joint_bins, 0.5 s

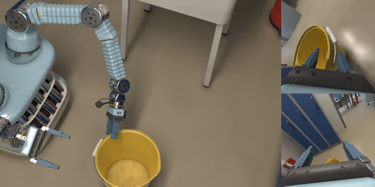R joints 42 -4 18 135 -42 -40 -145, 536 -347 638, 99 7 -13, 2 -92 -39, 94. L joints 5 67 12 89 52 25 -13, 586 -55 261, 14 -77 -63, -55 46 -69, 58. Torso joints 110. Camera 949 -805 1920, -16 51 -85, 94 35 3

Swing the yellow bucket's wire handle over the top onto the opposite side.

128 128 128 128 128 128 128 255 124 127 126 128 128 127 132 157 128
